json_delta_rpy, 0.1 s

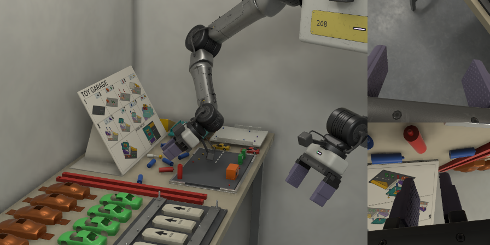R 388 -396 71, 64 -40 -65, 53 85 0, 28. L 465 198 181, 54 -19 -82, -34 -94 0, 94. Base. Camera 1451 893 724, -62 -72 -31, -76 65 2

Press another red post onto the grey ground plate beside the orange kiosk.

{"right": {"position": {"x": -0.8, "y": -1.9, "z": -5.4}, "rotation": {"roll": -0.6, "pitch": -1.1, "yaw": 0.2}}}
